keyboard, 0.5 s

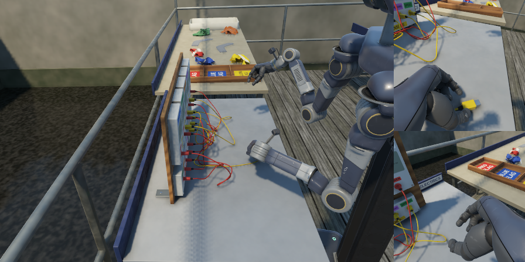R 275 566 1402, -57 79 -25, -43 -3 90, 15, tips 15 26 124, 15 68 125, 6 43 74, -10 41 66, -21 39 60. L 289 776 1042, 55 75 37, 53 3 -85, 16, tips 15 -25 124, 15 -68 126, 6 -44 75, -10 -40 66, -22 -39 60. Base. Camera 809, -2 53 85, 100 3 0

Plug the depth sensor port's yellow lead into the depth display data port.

R> d1 s1 L> d7 f20 w5
